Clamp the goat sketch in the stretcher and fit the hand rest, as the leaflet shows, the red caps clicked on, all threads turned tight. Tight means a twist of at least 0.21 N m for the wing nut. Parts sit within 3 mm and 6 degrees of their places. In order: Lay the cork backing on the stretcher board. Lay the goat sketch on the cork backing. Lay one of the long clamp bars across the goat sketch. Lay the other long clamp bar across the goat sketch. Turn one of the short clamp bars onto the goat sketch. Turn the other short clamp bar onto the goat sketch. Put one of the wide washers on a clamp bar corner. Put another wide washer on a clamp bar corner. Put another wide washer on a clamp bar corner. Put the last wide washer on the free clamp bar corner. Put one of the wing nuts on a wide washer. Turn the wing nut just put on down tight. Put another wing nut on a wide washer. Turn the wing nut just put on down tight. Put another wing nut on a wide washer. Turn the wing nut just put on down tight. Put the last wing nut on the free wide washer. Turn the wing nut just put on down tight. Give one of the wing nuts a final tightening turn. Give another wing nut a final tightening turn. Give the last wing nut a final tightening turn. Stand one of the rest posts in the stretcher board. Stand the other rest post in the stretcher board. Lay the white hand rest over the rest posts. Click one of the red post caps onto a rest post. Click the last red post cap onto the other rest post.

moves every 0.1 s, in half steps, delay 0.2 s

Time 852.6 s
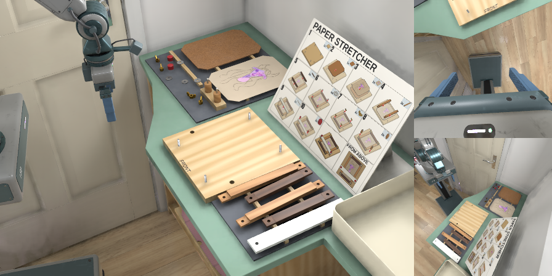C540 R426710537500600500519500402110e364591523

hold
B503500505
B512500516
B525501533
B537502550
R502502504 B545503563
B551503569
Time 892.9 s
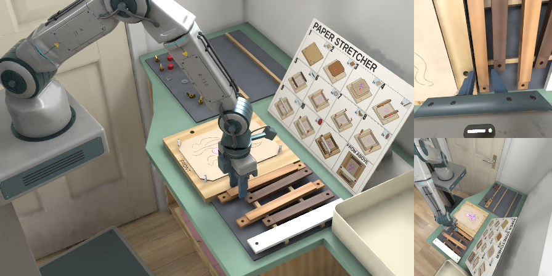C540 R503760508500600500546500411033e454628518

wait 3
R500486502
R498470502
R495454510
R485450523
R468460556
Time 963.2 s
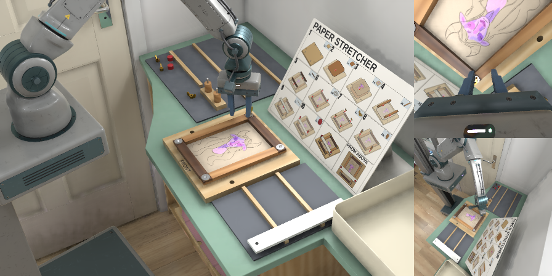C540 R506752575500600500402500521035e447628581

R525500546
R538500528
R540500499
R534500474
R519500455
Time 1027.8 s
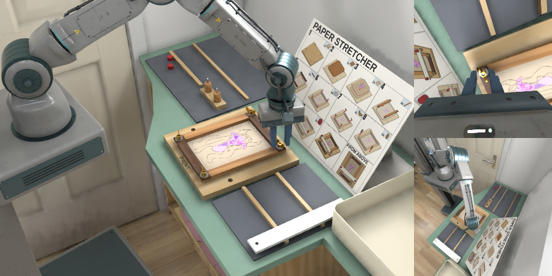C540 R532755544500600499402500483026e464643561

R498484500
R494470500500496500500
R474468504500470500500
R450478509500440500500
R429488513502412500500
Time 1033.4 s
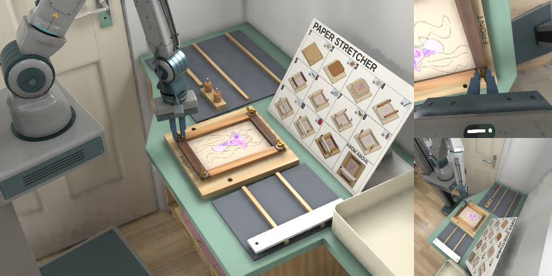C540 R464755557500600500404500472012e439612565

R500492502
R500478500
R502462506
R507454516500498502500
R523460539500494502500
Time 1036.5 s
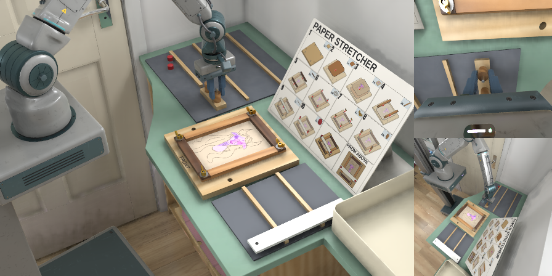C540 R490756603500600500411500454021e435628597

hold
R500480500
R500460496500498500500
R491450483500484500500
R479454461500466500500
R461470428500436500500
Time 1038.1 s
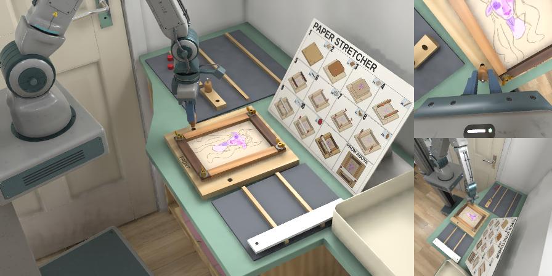C540 R472750571500600500493500400021e436611568

R502508502
R502516502
R502520500
R500522500
R500522500
R500520500
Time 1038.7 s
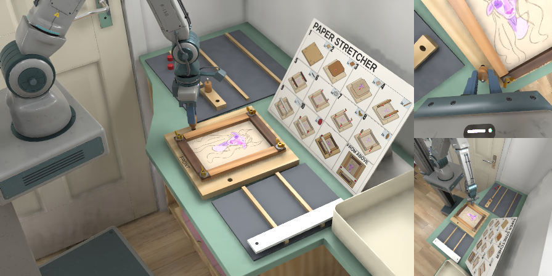C540 R473752571499600500493499400021e438613568

R500512500
R500504500
hold
hold
R500502500500500500518
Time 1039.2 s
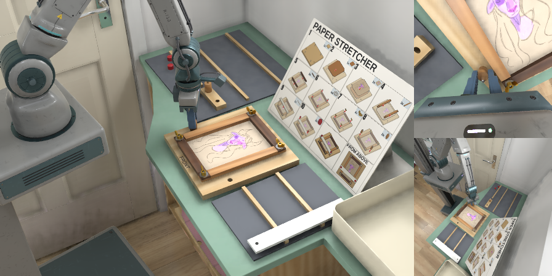C540 R473756571500600500493500400021e441615568

hold
hold
hold
R500488500
R500468500
R501452508500498500500
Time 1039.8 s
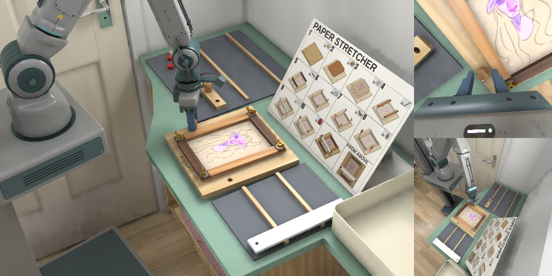C540 R473756571500600500493500400039e442615568

R506448524500496500500
R513460553500490500500
R522478591500484500500
R527492614500478500500
R530498624500476500500
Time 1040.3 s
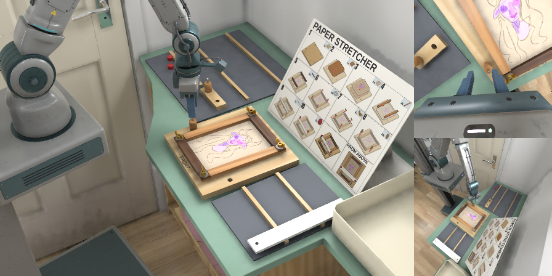C540 R474746577500600500496500400039e433610570

R530502624500476500500
R528504622500478500500
R523514601500482500500
R514526565502488498500
R508526532502494498500
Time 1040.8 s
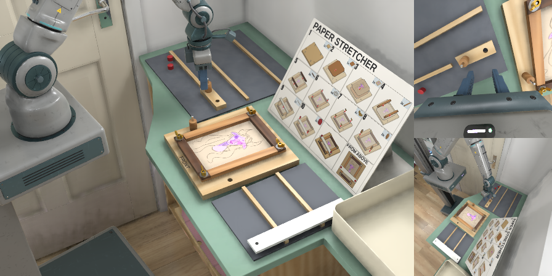C540 R481745608499600499516499401039e433617586

R503514510
hold
hold
hold
hold
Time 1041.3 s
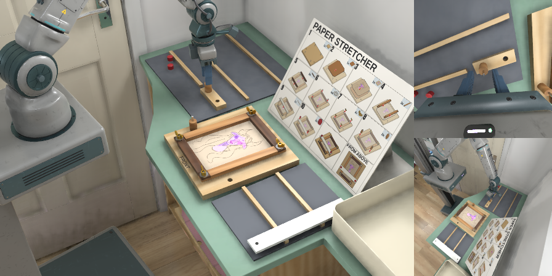C540 R483750617500600500522500402039e435622591

R502512500
R502524500
R500530500
R500526500
hold
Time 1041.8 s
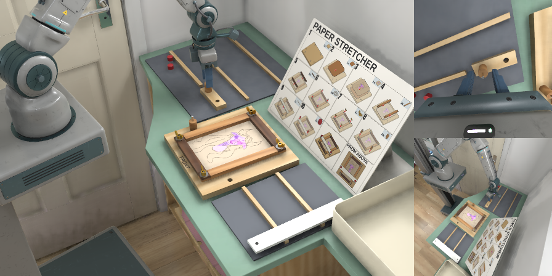C540 R483753617500600500522500402039e436624591

R500504500
R500500500
R500500500500500500462
hold
hold
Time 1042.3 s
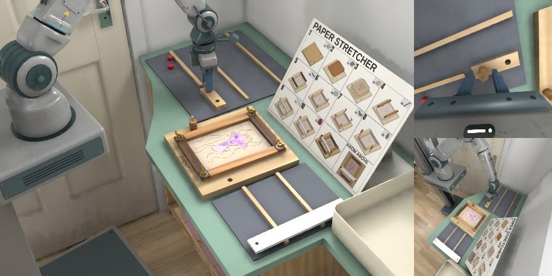C540 R483756617500600500522500402033e437626592

hold
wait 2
R500480500
R500462496
R501450484
R504456462
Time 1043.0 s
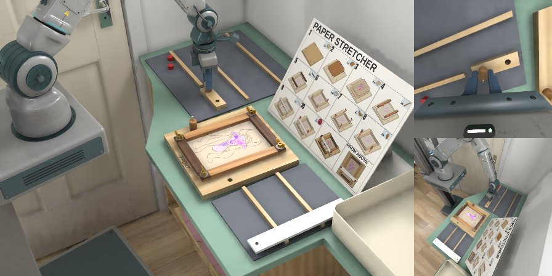C540 R483755617500600500522500402020e437625592

R511470425
R517484393
R518494377
R518498373
R518500375
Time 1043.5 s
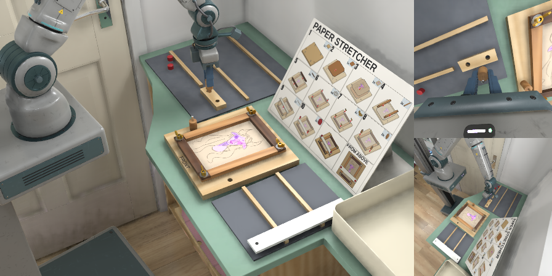C540 R485745603501600500522500402020e435617582

R518500375
R516500375
R516500375
R516500373
R518500373
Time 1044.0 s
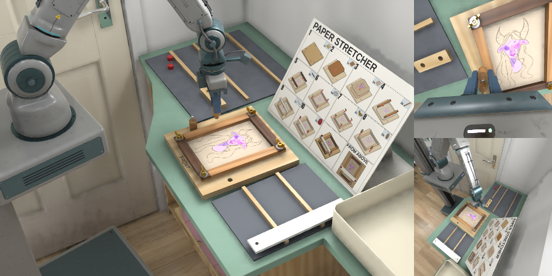C540 R490745573500600500522500402020e441613563

R518500373
R518500375
R518502377
R517506385
R513518415
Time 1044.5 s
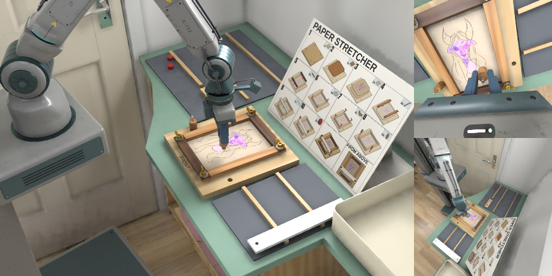C540 R495745537500600500522500402020e445614544

R507526451
R503520480
hold
hold
R500500502
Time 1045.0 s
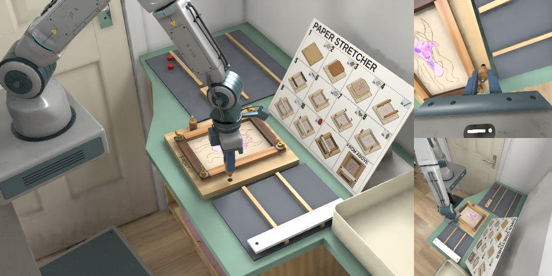C540 R498749519500600500522500402020e449618533

hold
R500500500
R500504500
R498512500
R498518500
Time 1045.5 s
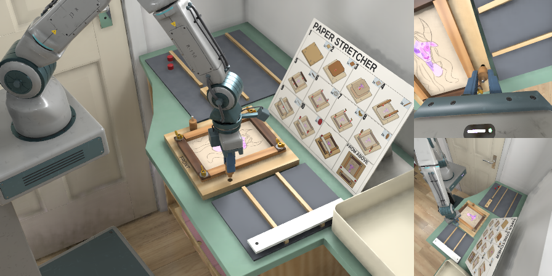C540 R498749519500600500522500402020e449618533

R500522500
R500522500
R500524500
R500518500
R500510500
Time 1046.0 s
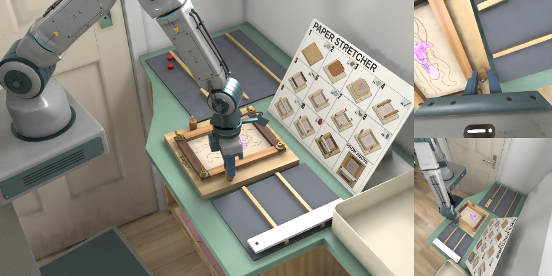C540 R498754519500600500522500402020e452621532

hold
hold
R500502500500500500518
hold
hold
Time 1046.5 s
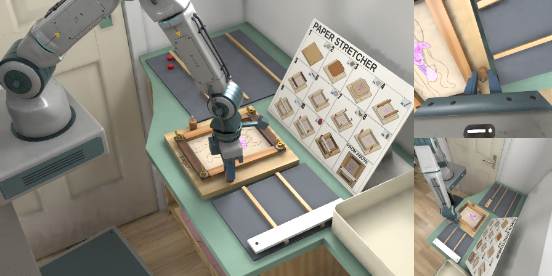C540 R498756519500600500522500402021e453622532

hold
R500488500
R500468500
R504452494
R511450481500498502500
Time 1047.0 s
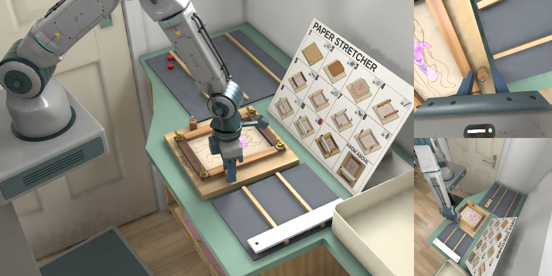C540 R498756518500600500522500402038e452622532

R529462454500492502500
R549478423500486500500
R560492400500484500512
R565498392500484500500
R565500394500482500500
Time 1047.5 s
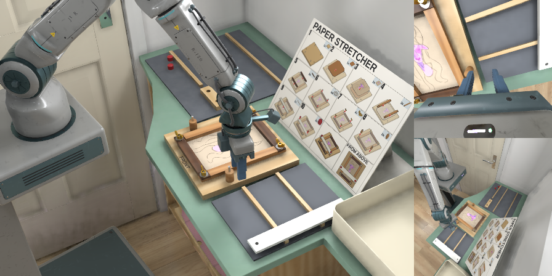C540 R505745507500600500528500404039e449620528

R565502396500482500500
R564510398500484500500
R560526404500486498500
R543542429500488498500
R522552465
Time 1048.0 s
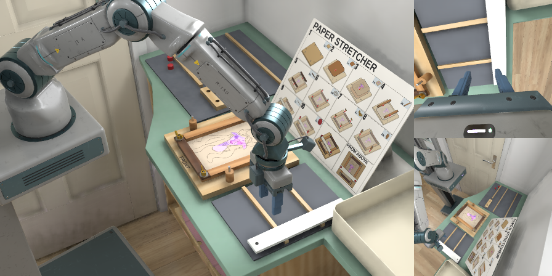C540 R522747480499600500542501409050e456635511

R505542492
R500522502
hold
hold
hold
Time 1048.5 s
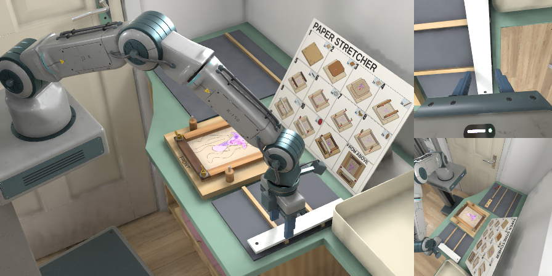C540 R526756473500600500546500411050e460648505

R500510500
R500522498
R500528500
R500522500
R500514500
hold
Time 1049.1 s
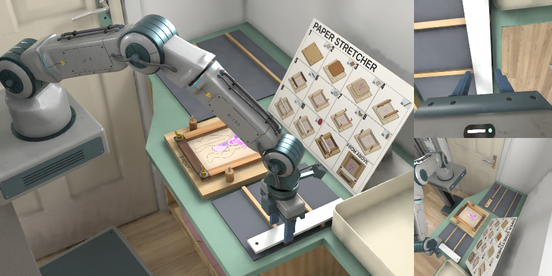C540 R526759473500600500546500411050e461650504

R500500500
R500498500500500500460
R500498500500500500460
R500500500500500500460
R498500500500500500490
